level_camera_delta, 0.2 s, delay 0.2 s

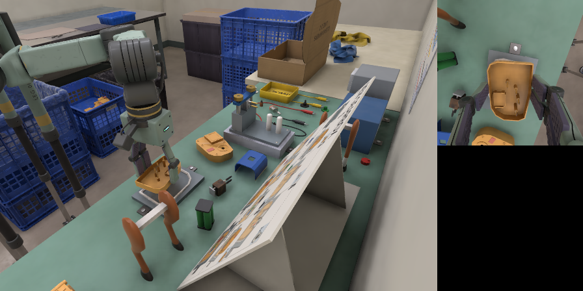R -147 388 449, 0 100 0, -91 0 40, 68. Base. Camera 461, -2 58 81, 100 3 0

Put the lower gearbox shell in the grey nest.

R507517511500519500499
